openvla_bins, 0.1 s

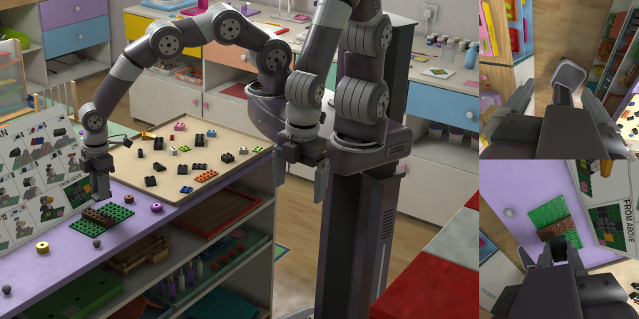R -380 88 1854, 0 89 46, -63 -36 69, 30. L 126 60 1433, -1 89 45, -76 -30 57, 94. Base. Camera 1777, 1 -89 -45

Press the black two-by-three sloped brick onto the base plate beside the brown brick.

120 135 120 129 116 121 53 128 128 128 128 128 128 255 128 128 128
